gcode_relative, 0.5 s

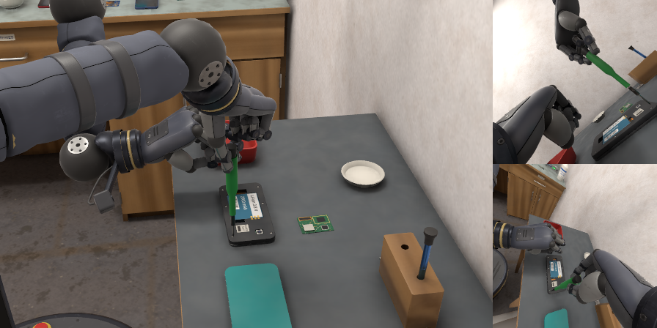R 438 -162 1026, 1 2 -100, 38 92 2, 2, tips 14 34 124, 16 58 125, 6 45 63, -10 43 56, -22 42 51. L 429 -50 955, 84 25 -49, -51 3 -86, 0, tips 21 -44 80, 18 -48 125, 6 -43 74, -10 -40 67, -22 -39 60. Base. Camera 509 -868 1489, -6 83 -56, 100 7 -1

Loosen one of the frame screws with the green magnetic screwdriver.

T1 G91 G1 X0.4 Y-0.5 Z0.0 A0.2 B0.0 C-54.5 S0.0
T1 M100 (thumb) 1.3 0.2 -0.1
